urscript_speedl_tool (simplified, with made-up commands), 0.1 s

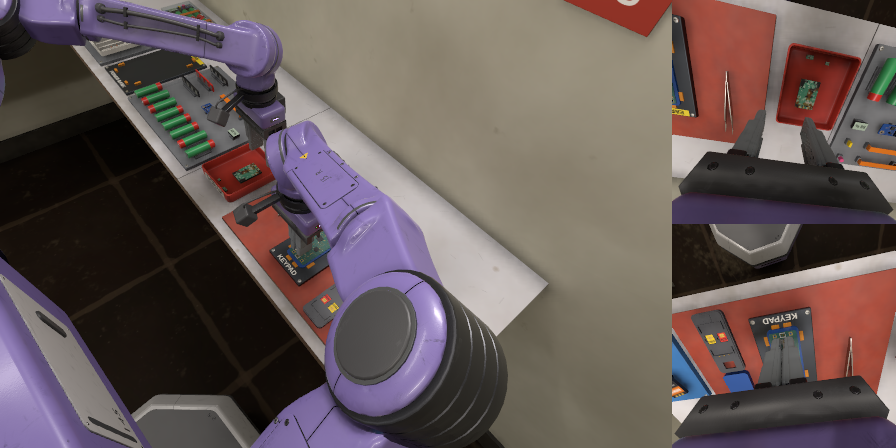R -26 573 383, 0 100 0, -64 0 77, 5. L -109 542 581, 0 100 0, -64 0 77, 50. Base. Camera 1406, 5 80 60, 100 -6 0

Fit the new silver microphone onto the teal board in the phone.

right: speedl(in_tool([-0.001, 0.000, 0.043, 0.00, 0.00, 0.00]), a=5)
right: rq_move(238)
left: speedl(in_tool([0.000, 0.000, 0.000, 0.00, 0.00, 0.00]), a=5)
left: rq_move(119)
set_base([0.000, 0.000, 0.00])
